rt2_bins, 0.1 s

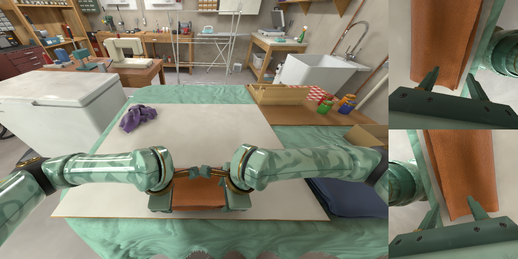R 357 -93 862, 11 12 -99, 99 1 11, 65. L 355 77 861, 11 -4 -99, -99 0 -11, 65. Base. Head 0 42. Camera 184 0 1299, 74 0 -67, 0 -100 0

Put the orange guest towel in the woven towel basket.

0 128 128 122 127 126 128 105 128 128 122 132 129 128 105 128 128 128 128 128
